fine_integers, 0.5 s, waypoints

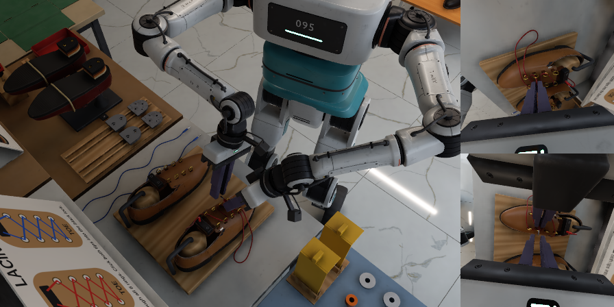R 529 -54 128, 35 -7 -93, 90 -26 36, 15. L 546 -9 120, 16 -57 -81, 90 -26 36, 4. Base. Camera 967 264 1071, -48 -30 -82, -47 88 -4
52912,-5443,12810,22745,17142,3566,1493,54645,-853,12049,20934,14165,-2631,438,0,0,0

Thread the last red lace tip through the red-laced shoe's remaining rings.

53382,-7022,12609,23019,17961,5932,1493,55189,-890,12362,21502,14963,-1144,42,-3,-3,0
